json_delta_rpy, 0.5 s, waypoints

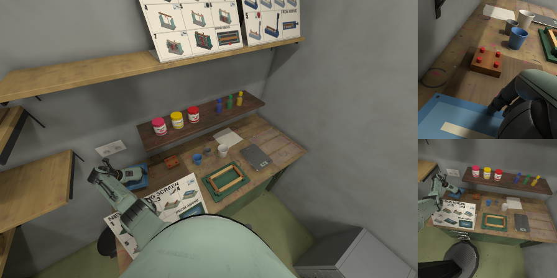R 575 454 88, 27 23 -93, 34 -93 -14, 62, tips 21 2 150, 20 113 152, 8 54 76, -14 51 67. Base. Head -2 47. Camera 110 -1 918, 68 -3 -73, -4 -100 0

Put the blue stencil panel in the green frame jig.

{"arm": {"position": {"x": -4.7, "y": -122.8, "z": 66.0}, "rotation": {"roll": -0.5, "pitch": 7.2, "yaw": 18.9}, "grip": 0.41, "thumb": {"thumb_x": 0.5, "thumb_y": 34.7, "thumb_z": -1.2}, "index": {"index_x": 1.5, "index_y": -34.9, "index_z": 0.8}, "middle": {"middle_x": 0.0, "middle_y": -0.5, "middle_z": 0.3}, "ring": {"ring_x": 0.0, "ring_y": -0.5, "ring_z": 0.1}}}
